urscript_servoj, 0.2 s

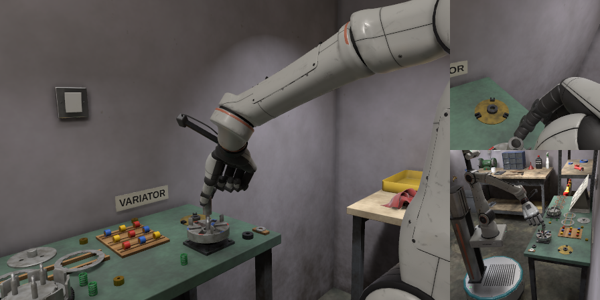R joints 19 -16 126 -54 41 83, 536 -230 132, 40 1 -92, 23 -97 9, 3, tips 32 53 178, 31 93 179, 9 62 105, -14 56 94, -30 54 88. Torso joints 365. Camera 66 444 370, 53 -84 -14, -85 -53 -3
servoj([0.3244, -0.2745, 2.1986, -0.9441, 0.7158, 1.4454])
rq_move(249)
set_thumb([0.032, 0.053, 0.178])
set_index([0.031, 0.093, 0.179])
set_middle([0.009, 0.062, 0.105])
set_ring([-0.014, 0.056, 0.094])
set_little([-0.030, 0.054, 0.088])
set_torso([0.365])

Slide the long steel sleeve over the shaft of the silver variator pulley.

servoj([0.3216, -0.2725, 2.2122, -0.9667, 0.7054, 1.4744])
rq_move(255)
set_thumb([0.033, 0.062, 0.175])
set_index([0.030, 0.086, 0.177])
set_middle([0.008, 0.061, 0.106])
set_little([-0.029, 0.054, 0.088])
